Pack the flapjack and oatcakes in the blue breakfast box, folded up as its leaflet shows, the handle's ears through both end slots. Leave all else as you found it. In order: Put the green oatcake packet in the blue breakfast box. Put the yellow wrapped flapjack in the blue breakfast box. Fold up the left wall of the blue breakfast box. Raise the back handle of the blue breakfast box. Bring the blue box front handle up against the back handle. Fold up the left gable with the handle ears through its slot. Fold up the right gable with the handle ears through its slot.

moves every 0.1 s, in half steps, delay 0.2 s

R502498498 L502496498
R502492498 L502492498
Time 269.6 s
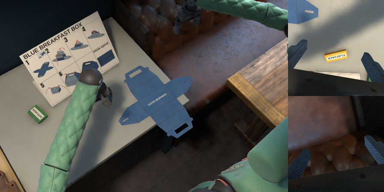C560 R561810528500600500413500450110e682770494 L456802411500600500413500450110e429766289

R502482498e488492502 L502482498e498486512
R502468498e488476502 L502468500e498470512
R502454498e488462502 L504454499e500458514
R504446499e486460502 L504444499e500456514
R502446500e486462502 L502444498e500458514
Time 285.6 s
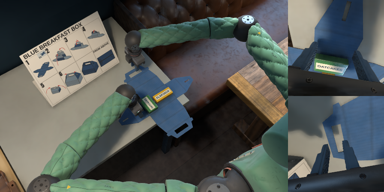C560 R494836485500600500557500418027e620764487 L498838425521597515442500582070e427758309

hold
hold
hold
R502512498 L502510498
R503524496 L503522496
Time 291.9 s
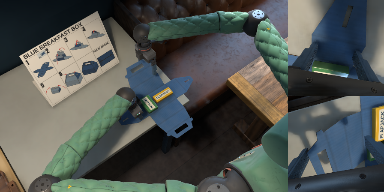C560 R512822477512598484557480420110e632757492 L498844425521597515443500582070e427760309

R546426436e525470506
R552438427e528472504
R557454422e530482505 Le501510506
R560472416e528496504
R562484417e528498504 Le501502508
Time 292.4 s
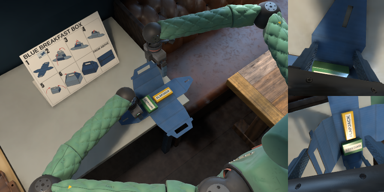C560 R524806460512598484557480420110e642749494 L498844425521597515443500582070e427761309

R564506415e522512503
R560512416e522512503 Le502498512
R562530415e516524502
R557538422e514528504
R554544426500500500500e512532502
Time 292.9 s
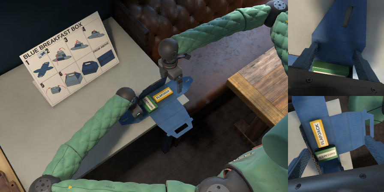C560 R538807440512598484557480420110e649749495 L498844425521597515442500582070e427761309

R549510435515500510500
R544482440529500521500
R537494447538500526500
R534544453538500528500
R533574459540500529500
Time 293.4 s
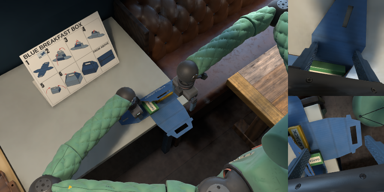C560 R551811422501600498558498418110e653748495 L498844425521597515442500582070e427761309

R530580462540500529500
R523578469533500523500
R516574478524498518500
R505570495515498510500
R497566506507500505500e490542496
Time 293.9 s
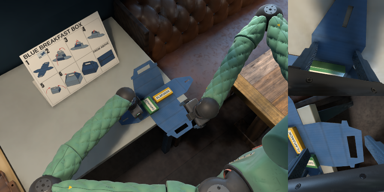C560 R558831412478592531553538425110e643754494 L498844425521597515442500582070e427761309

R496550510
R497532506
R500516502
hold
hold
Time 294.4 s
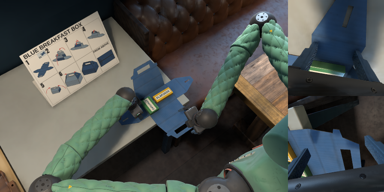C560 R557844413475590536552544427110e640764493 L498844425521597515442500582070e427761309

hold
R497486508
R492474515502500500500
R494454513
R497436508
R494420511
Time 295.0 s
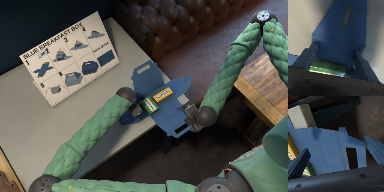C560 R556841415475590536552544427110e641762493 L498844425521597515442500582070e427761309

R487412520e518434503
R479410531
R471410540
R466416551
R460424561
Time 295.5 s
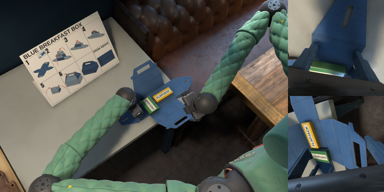C560 R552820420475590536552544427110e645747494 L498844425521597515442500582070e427760309

R453440569
R448454575e516480499
R444466582e514488500
R444478582e502498498
R442494586e494506499
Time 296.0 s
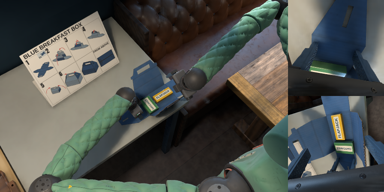C560 R540804438475590536552544427110e651736494 L498844425521597515442500582070e427760309

R442508586e488514500
R444524582498500500500e484526501
R447534577492500497500
R450550571489500492500
R458554560483500489500
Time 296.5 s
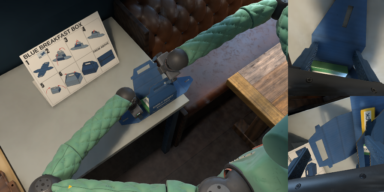C560 R523806462477592533553540425110e650739494 L498844425521597515442500582070e427761309

R476546535471500481500
R497526508464500474489
R518510478469500477500e476518496
R531502456480500487475e492508499
R544496440489500492500
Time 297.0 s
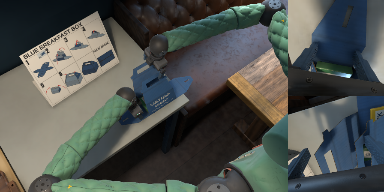C560 R517816470493599511558513419110e644746494 L498844425521597515442500582070e427760309

R549494435493500495486
R549496433494500497500
R544494440496500497495
R533494455496500497500
R523496471496500497460e500502500
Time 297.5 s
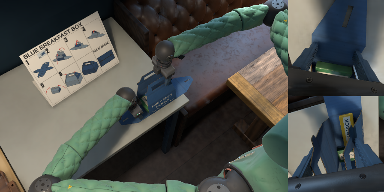C560 R528816454499600502558502419068e647747494 L498844425521597515442500582070e427761309

R512498486498500500490
R505498495500500500490
R502498498500500500490
R502498500500500500460
R502496500500500500490
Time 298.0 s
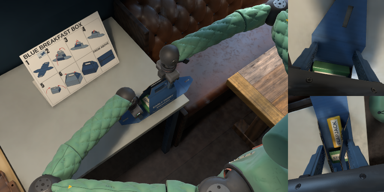C560 R532815449500600501558501418044e649746495 L498844425521597515442500582070e427761309

R502496500500500500493
R504494501500500500495
hold
hold
hold
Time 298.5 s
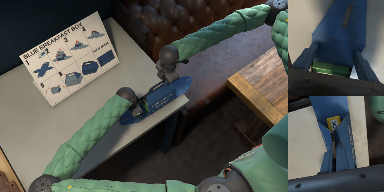C560 R532816449500600500558500418004e648747495 L498844425521597515442500582070e427760309

R502500500
R502506500
R502504500
R502504500
hold
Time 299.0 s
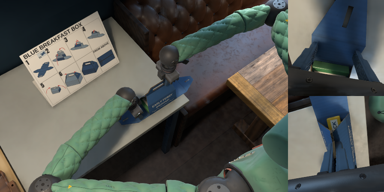C560 R532816449500600500558500418004e649747495 L498844425521597515442500582070e427761309

hold
L493480491508500489484
L480454483516500476470
L460444469521500471500
R502496498 L448454459521500471460
R504474499 L433464449521500471460
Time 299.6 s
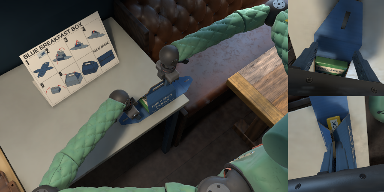C560 R532816449500600500558500419004e649747495 L494839423531592522442500582070e427761300

R504448501 L428470446523500471460
R502432500 L428474446523500471467
R502430498e498470498 L437480452519500473500
R502438500e498472498 L470496475511500483500
R504450503e496480497 L502512502505500493500
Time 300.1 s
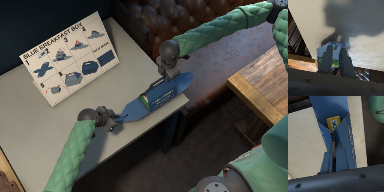C560 R532806449500600501558500418004e649743495 L476831409554575538442500582014e431762268

R504472503e496492499 L527512519
R502496500e488502498 L537500524
R502518498 L529482519e491498529
R503534496 L520472511
R503544496 L519470509
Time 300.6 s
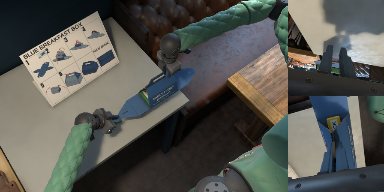C560 R532799449500600500558500418004e650737494 L478832411558570541442500582014e431762266

R503550496 L522480512
R502550500 L526490516
R502548500 L531494521
R502542498 L539488524
R502530498e492520501 L543480525
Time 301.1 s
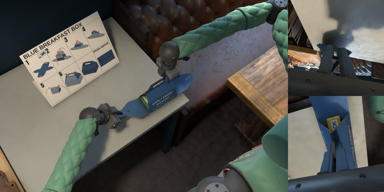C560 R532812449500600500558500418004e649744495 L483827415558571541442500582014e430761269

R502520498e492512499 L546472528
R504520499 L544470529e492500551
R504528499 L544476529e492498551
R502532502 L541478533
R502534502 L542490529
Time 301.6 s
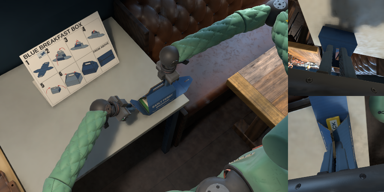C560 R532817449500600501558501418004e649747495 L495821423558571541442500582014e428760281

R502528502 L538486528
L528488517
hold
L505494497
R505502497
